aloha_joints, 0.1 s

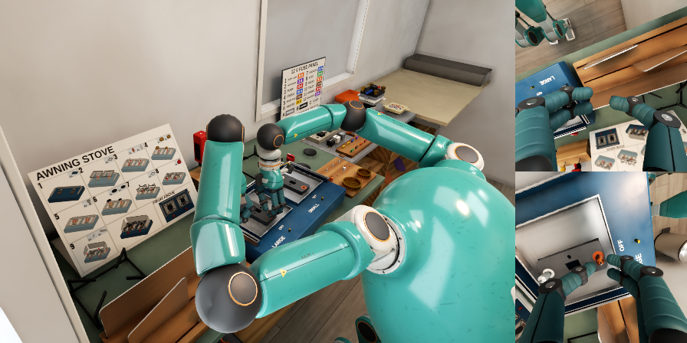R joints 135 14 -79 73 -71 89 92, 408 179 111, -8 0 -100, -99 6 8, 15, tips 0 -17 145, 12 16 146, -12 16 147. L joints 148 120 -87 125 -63 110 116, 331 391 224, 0 0 -100, 25 97 0, 20, tips 0 19 129, 12 -18 131, -12 -18 131. Torso joints 347. Base. Camera -137 725 752, 62 -56 -55, -64 -76 5
[2.590, 2.090, -1.522, 2.183, -1.091, 1.923, 2.017, 0.16, 0.000, 0.019, 0.129, 0.012, -0.018, 0.131, -0.012, -0.018, 0.131, 2.362, 0.240, -1.381, 1.273, -1.243, 1.552, 1.597, 0.12, 0.000, -0.017, 0.145, 0.012, 0.016, 0.146, -0.012, 0.016, 0.147, 0.347, 0.000, 0.000, 0.000]

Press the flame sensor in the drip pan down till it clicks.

[2.589, 2.090, -1.522, 2.183, -1.091, 1.923, 2.016, 0.16, 0.000, 0.019, 0.129, 0.012, -0.019, 0.131, -0.012, -0.019, 0.131, 2.362, 0.240, -1.381, 1.273, -1.243, 1.551, 1.597, 0.05, 0.000, -0.012, 0.145, 0.012, 0.011, 0.146, -0.012, 0.011, 0.147, 0.347, 0.000, 0.000, 0.000]
